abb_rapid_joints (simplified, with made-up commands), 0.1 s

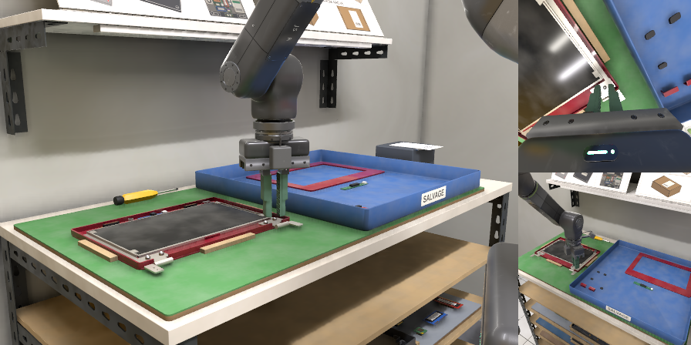R joints 19 49 89 0 42 30, 506 -224 836, 0 0 -100, -76 -65 0, 13. Torso joints 462. Base. Camera 179 532 1064, 42 -89 -20, -91 -42 0
MoveAbsJ [19.2,49.0,89.2,0.0,41.9,30.4], v10, fine, tool0;
g_MoveTo 12.9;
Set_torso [461.7];
Set_base [0.0,0.0,0.0];

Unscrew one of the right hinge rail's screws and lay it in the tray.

MoveAbsJ [19.1,49.0,89.6,-0.4,41.4,58.3], v20, fine, tool0;
Set_base [0.0,-0.1,0.0];
